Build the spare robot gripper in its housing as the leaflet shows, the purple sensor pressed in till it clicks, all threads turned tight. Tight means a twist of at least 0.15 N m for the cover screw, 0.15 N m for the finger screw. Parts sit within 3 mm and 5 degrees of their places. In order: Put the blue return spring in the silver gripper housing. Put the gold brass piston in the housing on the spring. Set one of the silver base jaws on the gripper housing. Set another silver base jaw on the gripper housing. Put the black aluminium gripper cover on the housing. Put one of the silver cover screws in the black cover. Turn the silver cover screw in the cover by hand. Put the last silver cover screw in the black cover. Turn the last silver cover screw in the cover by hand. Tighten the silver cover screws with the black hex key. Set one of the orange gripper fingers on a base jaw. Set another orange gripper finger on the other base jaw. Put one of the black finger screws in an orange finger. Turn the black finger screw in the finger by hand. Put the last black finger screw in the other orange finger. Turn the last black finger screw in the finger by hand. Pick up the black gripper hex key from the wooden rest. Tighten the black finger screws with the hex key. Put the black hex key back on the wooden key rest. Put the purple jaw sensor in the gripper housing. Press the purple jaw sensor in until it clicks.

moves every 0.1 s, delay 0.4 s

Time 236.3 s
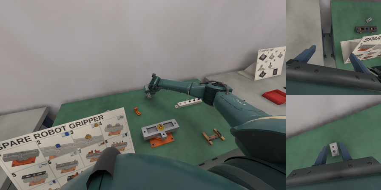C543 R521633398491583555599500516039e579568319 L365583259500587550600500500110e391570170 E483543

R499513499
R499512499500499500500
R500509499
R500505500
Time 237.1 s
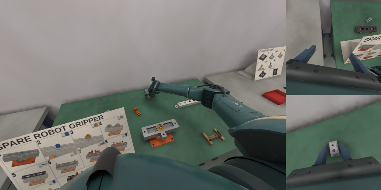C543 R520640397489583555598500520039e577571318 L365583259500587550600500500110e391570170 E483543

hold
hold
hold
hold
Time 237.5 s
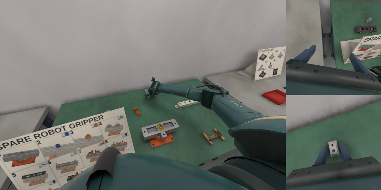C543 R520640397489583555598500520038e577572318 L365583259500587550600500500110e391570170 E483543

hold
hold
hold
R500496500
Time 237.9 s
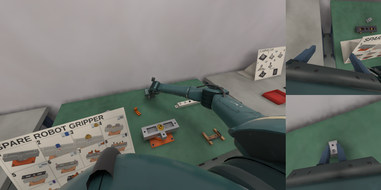C543 R520640397489583555598500520022e577572318 L365583259500587550600500500110e391570170 E483543

R500491499500499500500
R501486495500497501500e510490501
R502484490500494501500
R505482484500490500500
R506484478500487500500
R507486474501485500500
R508489470501483500500
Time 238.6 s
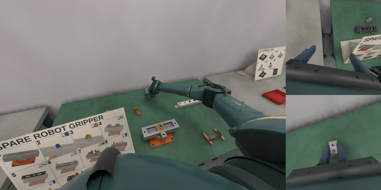C543 R521637395487583554597500523022e582568318 L365583259500587550600500500110e392570170 E483543

R508490469500482500500
R508491468500481500500
R508490468500481500500
R509490468500482500500
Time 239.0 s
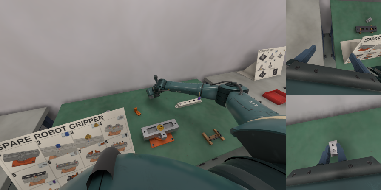C543 R522631387478583552592500539022e591565315 L365584259500587550600500500110e392570170 E483543

R509490469500482500500
R509491469500482500500
R509491468500482500500
R509490468501482500500
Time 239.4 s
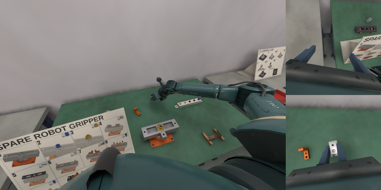C543 R526627371464583542576500565022e606560307 L365584259500587550600500500110e392570170 E483543

R509490468501482500500
R509491468500482500500
R510491468500482500500
R510491467500481500500
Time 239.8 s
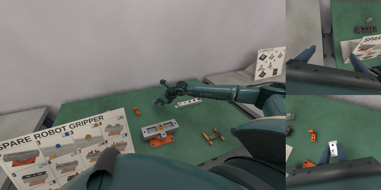C543 R530623357454583531556500583022e615555299 L365584259500587550600500500110e392570170 E483543

R510491467500481499500
R510491468500482499500
R510491468500482500500
R510492468499482500500
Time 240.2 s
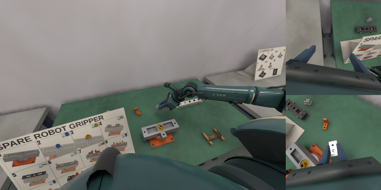C543 R534619343447583518532500595022e622551292 L365584259500587550600500500110e392570170 E483543

R510495470499482500500
R509499474500482500500
R507504480500484500500
R504507486500487500500
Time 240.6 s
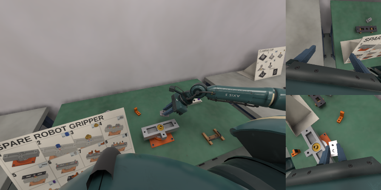C543 R538615329444583503505500600022e626548285 L365584259500587550600500500110e392570170 E483543

R502509492500490500500
R501508497500494500500
R501505499500497500500
hold
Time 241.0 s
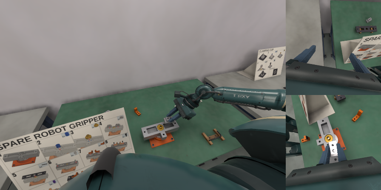C543 R541615320445583490483500598022e627547282 L365584259500587550600500500110e392570170 E483543

hold
hold
R499500501
hold
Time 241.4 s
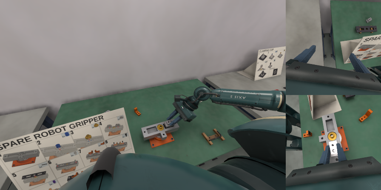C543 R542618318446583484472500596022e627548283 L365584259500587550600500500110e392570170 E483543

R499501501499500500500
R500503500
R500505500
R500507500
R500508500
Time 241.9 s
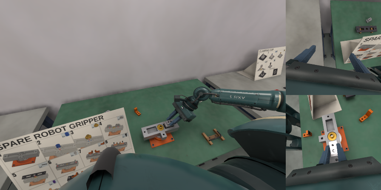C543 R541619318446583484472501596022e626548284 L365584259500587550600500500110e392570170 E483543

R500508500
R500506500
R500503500
R500501500
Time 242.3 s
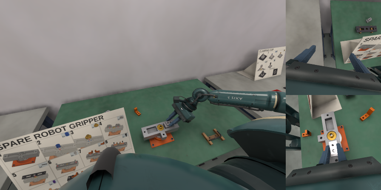C543 R541622318446583484472501596022e626549285 L365584259500587550600500500110e392570170 E483543

hold
hold
R500500500500500500512
hold
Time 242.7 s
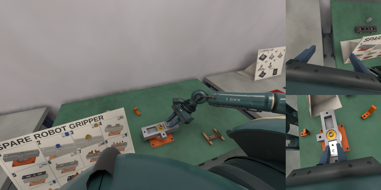C543 R541624318446583484472501596022e626550285 L365584259500587550600500500110e392570170 E483543

hold
hold
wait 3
R500500500
hold
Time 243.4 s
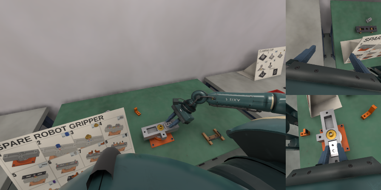C543 R541624318446583484472501596030e626550286 L365584259500587550600500500110e392570170 E483543

hold
R500496500 L496500506500499500491
R500491500 L492500513499498500483
R501486501500501500500 L488500522499496500500
R502481503500502500500 L486500531499495500485e479482520
R506479507500505499500 L491500539499494500500e476476527
R510478512500508499500 L500499544499493500491e477472528
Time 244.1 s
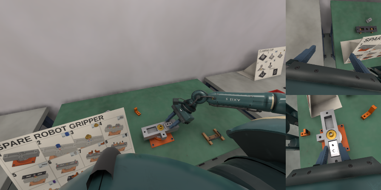C543 R541623318446583484472501596034e626550285 L364584261500587550600500501103e389568171 E483543

R514481517500512499500 L513499545498492500500e479470529
R517484521501515499500 L524500545498491500491e481467531
R519486523501516498500 L532500545499492500500e483462537
R520487523500516498500 L536500544499492500491e486460541
